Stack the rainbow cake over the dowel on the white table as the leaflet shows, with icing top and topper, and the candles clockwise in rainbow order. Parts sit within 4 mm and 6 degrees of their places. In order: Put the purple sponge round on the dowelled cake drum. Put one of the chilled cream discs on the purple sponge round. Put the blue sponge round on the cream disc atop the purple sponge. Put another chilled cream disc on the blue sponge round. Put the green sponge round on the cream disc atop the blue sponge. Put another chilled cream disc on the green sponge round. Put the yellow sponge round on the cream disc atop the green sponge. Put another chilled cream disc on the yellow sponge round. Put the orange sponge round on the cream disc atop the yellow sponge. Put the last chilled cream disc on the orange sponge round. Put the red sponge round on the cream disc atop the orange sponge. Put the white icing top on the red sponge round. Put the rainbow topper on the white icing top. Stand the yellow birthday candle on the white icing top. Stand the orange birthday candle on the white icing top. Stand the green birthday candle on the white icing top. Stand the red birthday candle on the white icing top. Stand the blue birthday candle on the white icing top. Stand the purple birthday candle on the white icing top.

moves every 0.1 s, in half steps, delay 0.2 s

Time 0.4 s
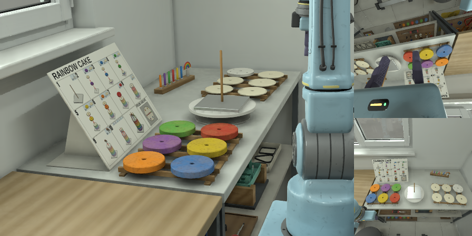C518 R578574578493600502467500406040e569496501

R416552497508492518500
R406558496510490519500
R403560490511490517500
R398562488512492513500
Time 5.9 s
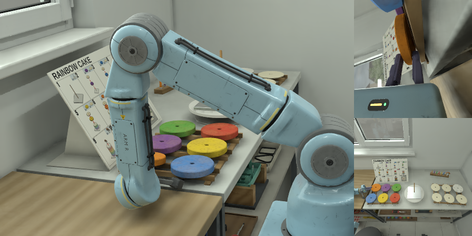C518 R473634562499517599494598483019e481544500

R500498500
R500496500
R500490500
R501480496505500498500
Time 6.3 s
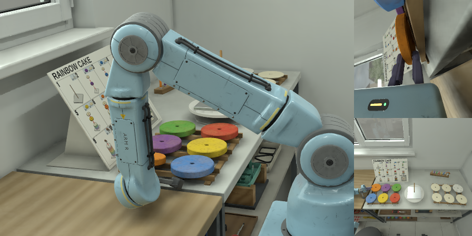C518 R473633562499517598494598483017e482544500

R500470494510500497500
R500458494514500497500
R504450501515500495500
R511448510512496491500
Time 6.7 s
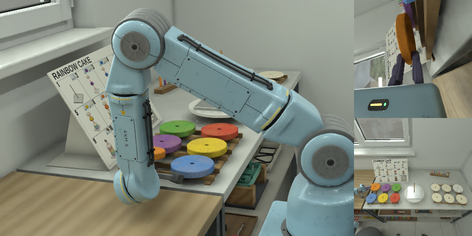C518 R473625561499510600497599490017e483541497

R519454524505492491500e527464518
R528460540503488492500e535462538
R537470552498486493500
R544478561496482494500
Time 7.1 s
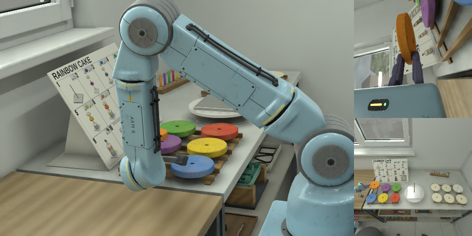C518 R478616568493507600503600494017e489534500

R550484567496480494500
R556492569495480496500
R560494569494480498500e550482578
R563498567494480498500e555488584
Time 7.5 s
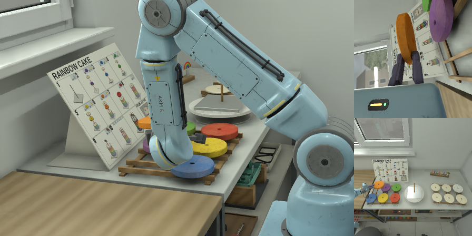C518 R489613583479511597509599490017e498528513

R566502564496480499500
R572508560496478501500
R576510555496478501500
R578512548497478501500
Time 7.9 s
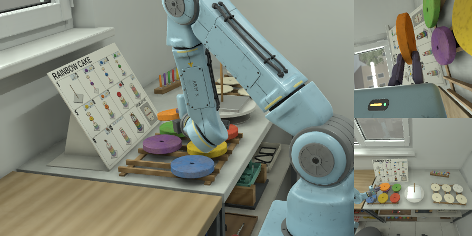C518 R505614596464515592511599488017e510527531

R580514538499478504500
R582518532499478504500
R578518524499480504500
R572518518501480504500
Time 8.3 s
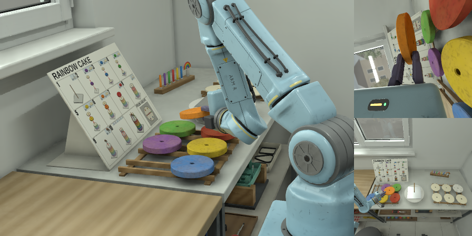C518 R522617604449516585512599489017e523531548

R565518513501480504500
R556518510500482506500
R540516506502486507500
R520514503502488505500
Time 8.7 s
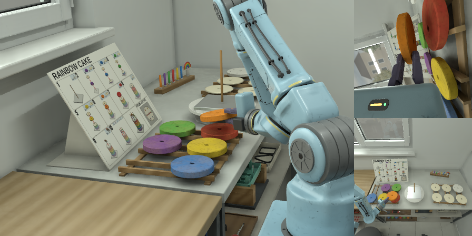C518 R536621607437514577509599490017e538537561

R506510502503490503500
hold
R502500501
hold
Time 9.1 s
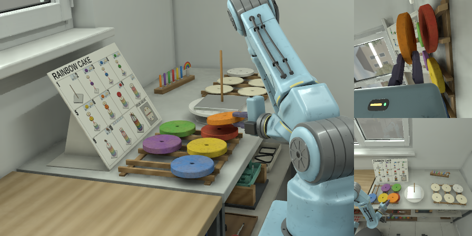C518 R537623607433511573508599492017e543541566

hold
hold
R500510500
R500520500
R500524500
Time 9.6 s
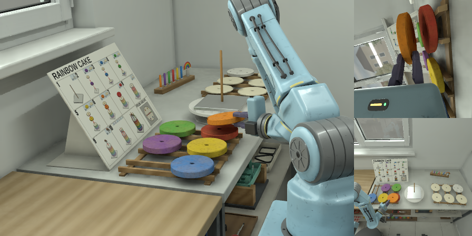C518 R537624607433511573508599492017e543542567

R500522500
R500516500
R500510500498500499507
R500512500492500493500
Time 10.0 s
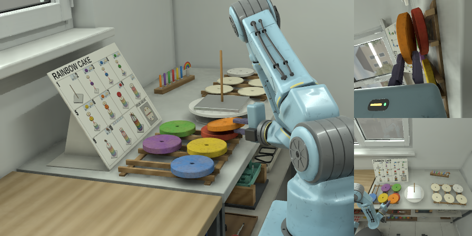C518 R537629607433511573508599492017e544546569

R501516498484500486512
R501518498481500482500
R501518498481500482500
R503512499490500488500
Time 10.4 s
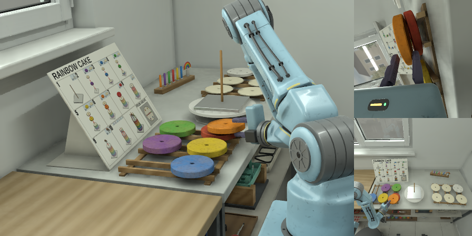C518 R538632607435526571518596480029e537545567

hold
R500500500
hold
hold
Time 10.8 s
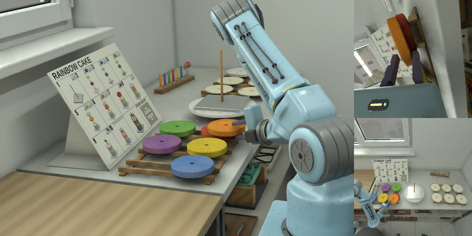C518 R538633607436531570521595478029e533545565

hold
R507498492
R514496484
R524492475
R527486472499502502514
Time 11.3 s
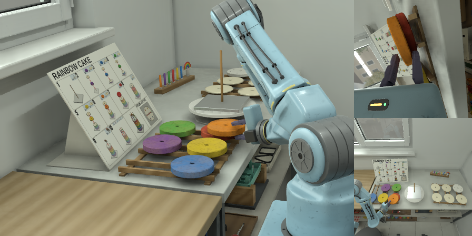C518 R539633605436531570521595478029e535544565

R519472482503508503500
R504462495509514505500
R486456510512522507500
R470452523515530505500
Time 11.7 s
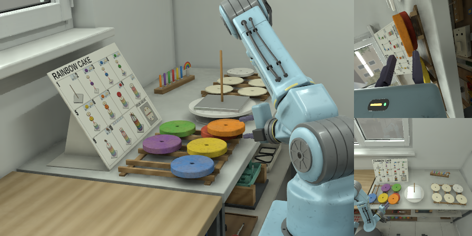C518 R543628601439528574519596479043e539539564

R449454528517540506500e441466447
R432460529515548505500
R414466515511550506500
R403474497506548506500
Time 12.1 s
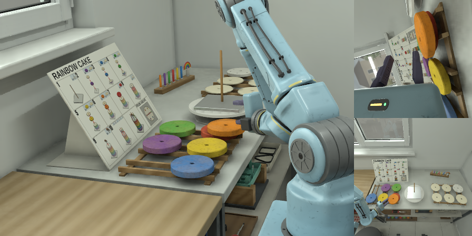C518 R533617607463515592508599487043e528532552

R392486480500548506500
R386498467494546506500e418492402
R392510459489544507500e435498417
R393522455482542508500e445506429
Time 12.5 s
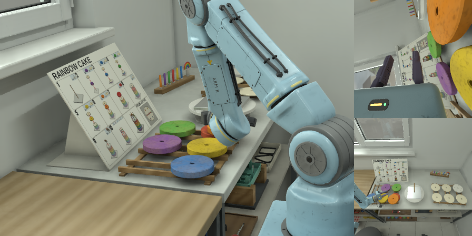C518 R511614604495513599499599487043e509528532

R394532451475538510500e456512446
R397536450471536511500e463514461
R404538448467534509500e471516479
R422538452465530509500
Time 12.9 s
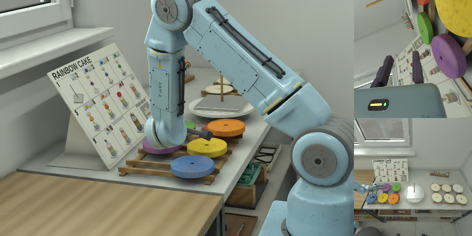C518 R491619595520528594487596475043e499530519

R440536461464528510500
R454532468465526509500
R476526485471520504500
R491520497478514503500
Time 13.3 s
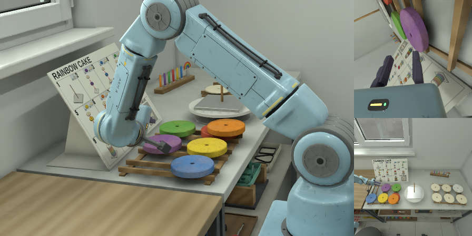C518 R473628584538555575471584454043e496534520

R499512502487508502500
hold
hold
hold
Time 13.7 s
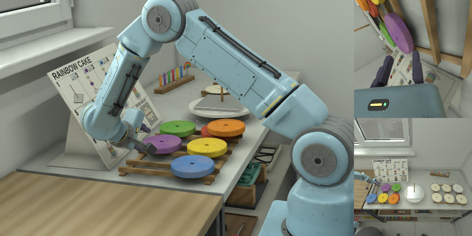C518 R472631584542563566466578447043e496536524

R511512504
R522526510
R526532522
R521530529
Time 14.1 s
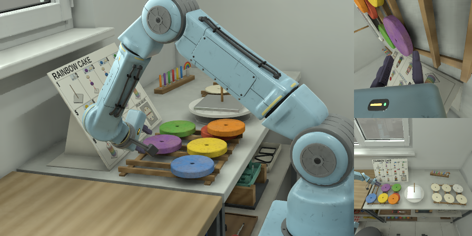C518 R475633585542563566466578447043e496537525

R519524530
R516518525
R511510517
R505504508501500498500
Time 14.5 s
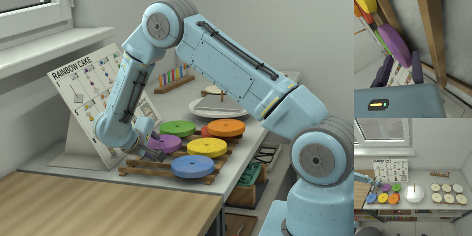C518 R479639591542563566466578447043e496540530

R502494505509500493500
R501488503518500485500
R501486503521500482500
R501486503523500483500
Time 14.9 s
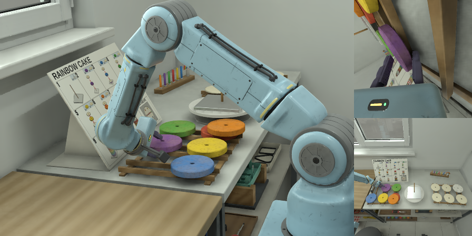C518 R480638592545556570471583452043e493542528

R501486503523498483500
R501486503522498480500
R501486503522498480500
R501488503521498484500
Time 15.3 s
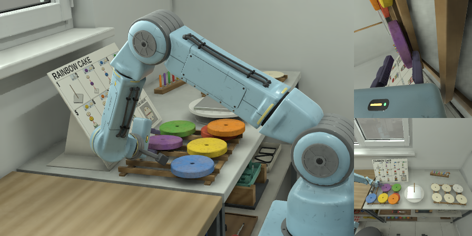C518 R480634593552534579485594469043e487548523

R502492501514500490500
hold
R500500500
R500500500500500500480
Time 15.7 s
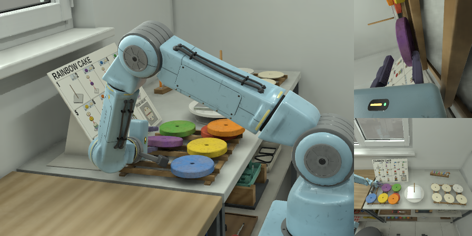C518 R480633593553524581491597477043e483551520

hold
hold
hold
hold
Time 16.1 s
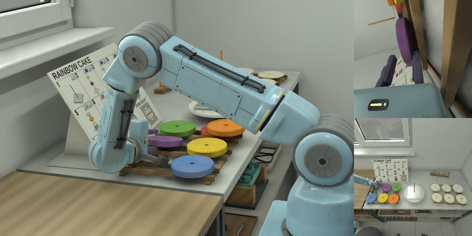C518 R480633593553524581491597477024e483552520

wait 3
R500500500500500500496
hold
R500500500500500500497
hold
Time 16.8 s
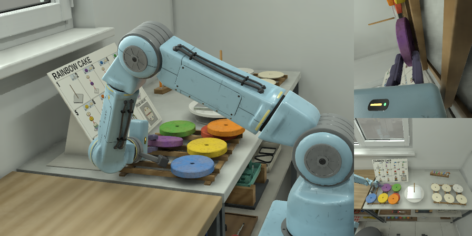C518 R480633593553524581491597477018e483551520

R499498502
R499494502
R500486500
R499478496503500499500
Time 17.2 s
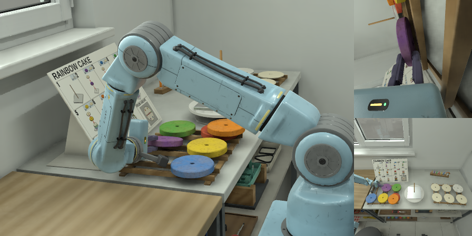C518 R480632593553524581491597477017e483551520

R498466495510500497500
R495456496517500493500
R501450504517496493500
R511448521515488495500
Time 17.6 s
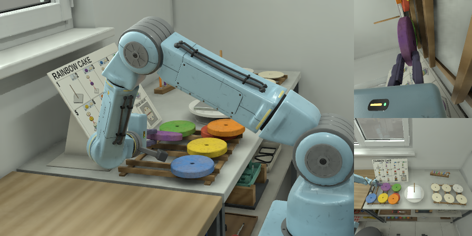C518 R479624593553516583494599485018e483549516

R523448536514482497500
R527450548511478498500
R531452556509474499500
R538450565508472501500
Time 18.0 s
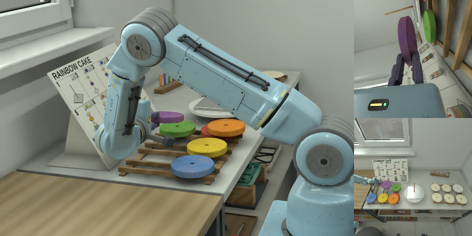C518 R484614600543507590498600493018e487542516

R539454567508472501500e548462537
R541454568506472500500e553464541
R545454570506472500500e555464541
R546454568506472502500e557468542
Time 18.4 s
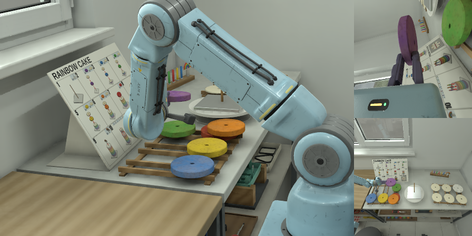C518 R494602616521502598499600498018e498534524

R546458568506472502500e561472543
R548456568506474502500
R550458567506474502500
R551460565506472502500
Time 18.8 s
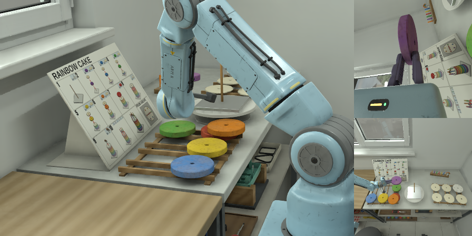C518 R503594630503498600498600502018e511527533

R553462564506472502500
R554462562504472501500
R553466560504472501500
R554468558504470501500
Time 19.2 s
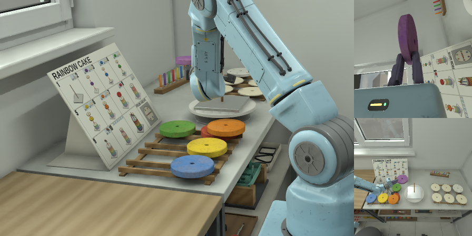C518 R514586643483495598497600504018e524525542

R554472556502468501500
R554474551502468501500
R551480546501468498500
R553486543499466496500
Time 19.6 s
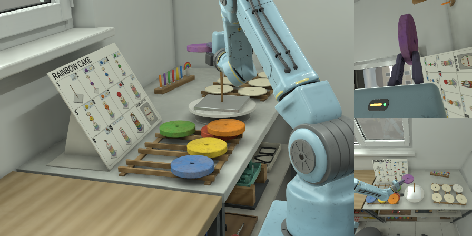C518 R526580655461494592495600505018e539525551

R550490537499464496500
R547494534497464497500
R538498529496468494500
R530500522496470494500
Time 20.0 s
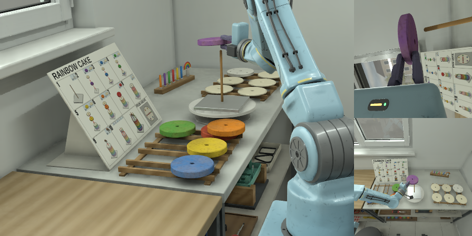C518 R537578665436498576498600501018e552530560

R521504514496474494500
R512508509495480496500
R503506503497486497500
R499504502
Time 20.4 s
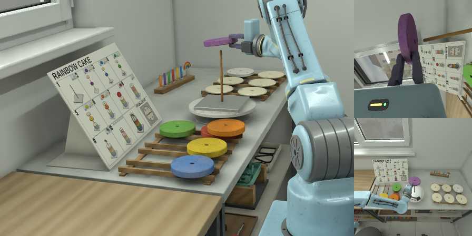C518 R541579667424503565502600498018e560536566

hold
hold
R501500498504500506500
R499498497509500510500
